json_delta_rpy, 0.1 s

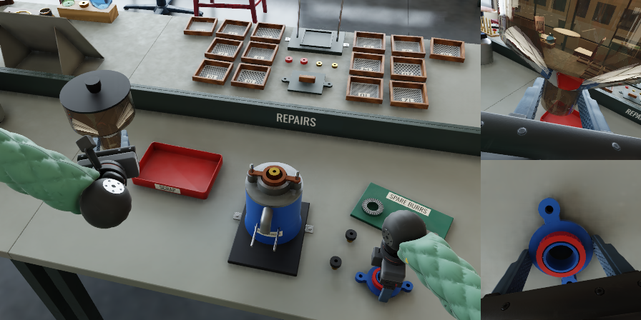R 715 -451 16, 0 0 -100, -100 -6 0, 83. L 669 179 371, 86 48 -16, 49 -87 0, 47. Base. Camera 103 -318 1016, 65 24 -72, 31 -95 -4

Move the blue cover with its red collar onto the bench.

{"right": {"grip": 0.93}, "left": {"grip": 0.34}}
